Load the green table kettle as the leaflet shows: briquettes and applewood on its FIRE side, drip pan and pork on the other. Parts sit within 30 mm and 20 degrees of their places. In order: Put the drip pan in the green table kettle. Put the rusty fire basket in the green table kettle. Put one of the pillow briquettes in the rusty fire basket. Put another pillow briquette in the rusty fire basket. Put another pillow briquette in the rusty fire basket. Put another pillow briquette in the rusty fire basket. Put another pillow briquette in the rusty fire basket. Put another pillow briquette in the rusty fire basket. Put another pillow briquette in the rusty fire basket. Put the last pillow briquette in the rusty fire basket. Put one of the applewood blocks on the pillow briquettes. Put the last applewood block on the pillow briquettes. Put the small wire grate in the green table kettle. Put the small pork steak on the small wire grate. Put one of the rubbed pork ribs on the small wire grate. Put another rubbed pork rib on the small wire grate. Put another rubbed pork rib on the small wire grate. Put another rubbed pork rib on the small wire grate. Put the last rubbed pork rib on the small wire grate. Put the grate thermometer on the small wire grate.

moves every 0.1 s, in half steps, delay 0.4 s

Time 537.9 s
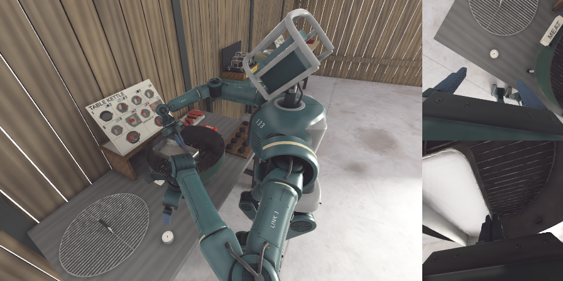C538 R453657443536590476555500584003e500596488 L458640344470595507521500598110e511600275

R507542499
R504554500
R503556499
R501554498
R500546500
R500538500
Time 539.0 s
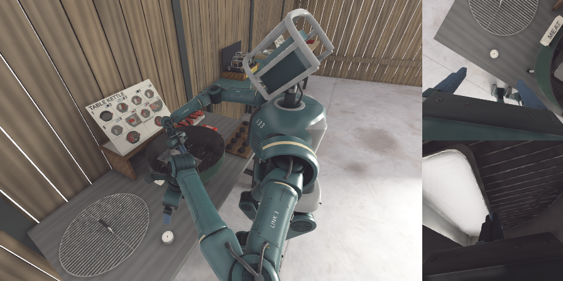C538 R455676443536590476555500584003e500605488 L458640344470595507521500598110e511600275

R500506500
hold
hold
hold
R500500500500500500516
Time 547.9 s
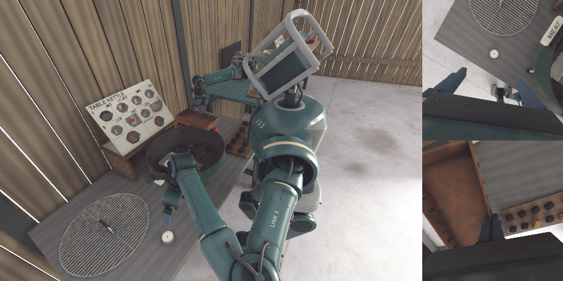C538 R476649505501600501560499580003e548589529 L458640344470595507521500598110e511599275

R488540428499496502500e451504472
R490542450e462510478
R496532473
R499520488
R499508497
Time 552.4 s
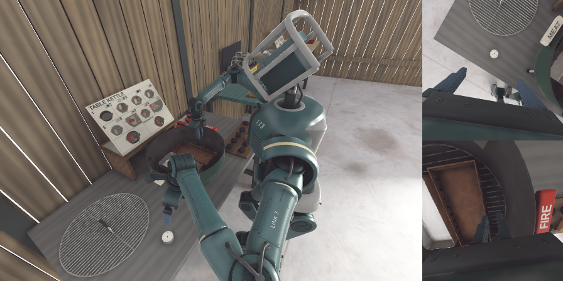C538 R473665477500600501544499590019e531590521 L458640344470595507521500598110e511600275

R534492577502462496500
R534492577504462497500
R534494577504462497500
R533494578504462497500
R533494578503460495500
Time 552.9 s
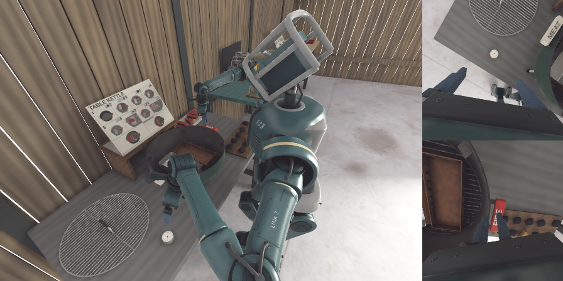C538 R481653494501600504516496599019e548589529 L458640344470595507521500598110e511600275

R533494578503460495500
R534494577502462496500
R534494577504462497500
R534492577505460496500
R533492578503462495500
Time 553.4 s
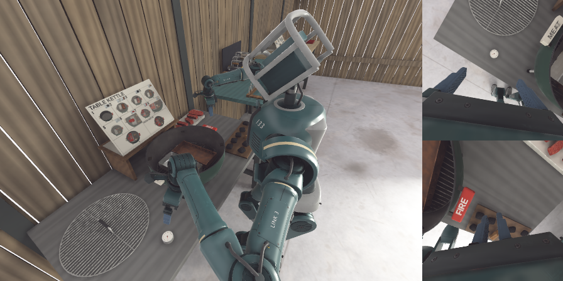C538 R490651515501600507481494598019e563594533 L458640344470595507521500598110e511600275

R533494578503462495500
R534494577503460495500
R534494577503460495500
R534494577503462495500
R533494578503462495500
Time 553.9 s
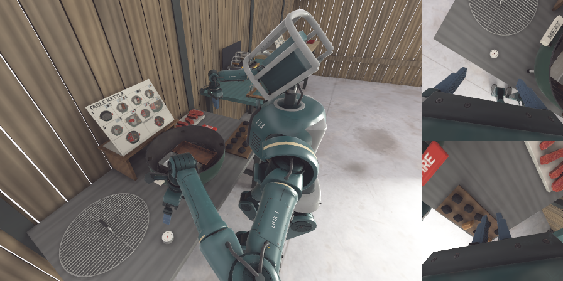C538 R500649538503599510444493583019e574599533 L458640344470595507521500598110e511600275

R533494578503462495500
R533492578503462495500
R534494577503462495500
R531494570503464495500
R527494561503470495500
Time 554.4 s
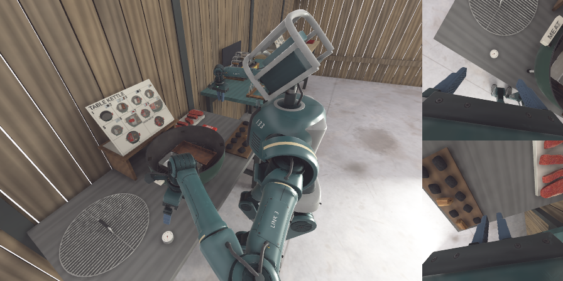C538 R509647559504599513419495558019e580602533 L458640344470595507521500598110e511600275

R518496543503478495500
R510498523502486496500
R503498511
hold
hold
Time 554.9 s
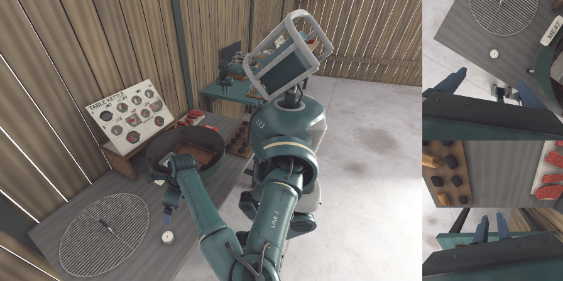C538 R518646578504599516404499529019e581602533 L458640344470595507521500598110e511600275

hold
B501502497
B504507488
B509514475
B515521462
B519527452
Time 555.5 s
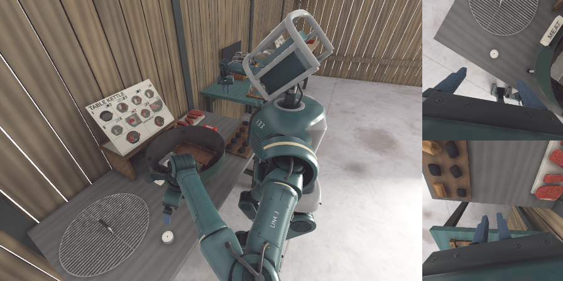C538 R519645581504598517403500523019e580602533 L458640344470595507521500598110e511600275

B522530446
B523532443
B522531444
B520529448
B517524456
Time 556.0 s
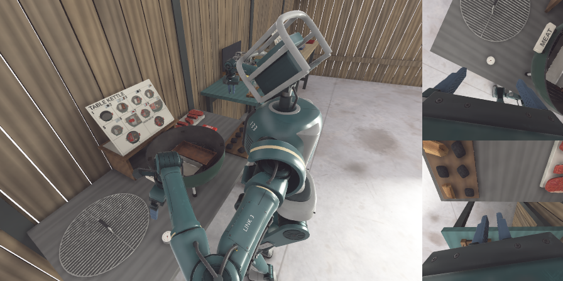C538 R531645579506598516406500533019e587602524 L446640349471595510531500595110e491600275

B513518467
B508511479
B503505491
hold
hold
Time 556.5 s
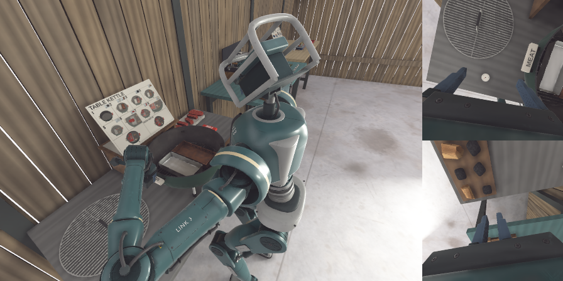C538 R553645571509598515414500551019e597602506 L424640362473595515549500587110e453600281

hold
hold
R500510500500500500540
R500526500500500500540
R500554500500500500540
